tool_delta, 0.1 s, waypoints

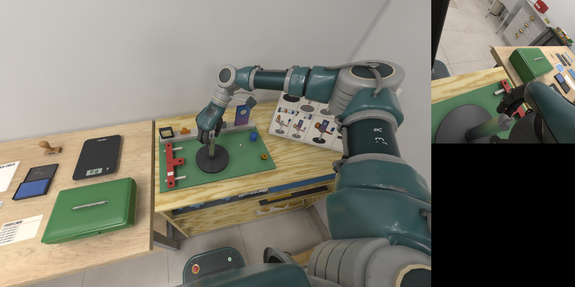R -16 475 380, 0 100 1, -70 1 -71, 34, tips 14 22 124, 23 71 125, 6 71 125, -10 40 66, -21 39 59. Base. Head -13 53. Camera 632, 0 80 60, 100 0 0

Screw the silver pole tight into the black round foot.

R499500500501501419501t500499500i500500500r500500500l500500500 B500500500 E504500
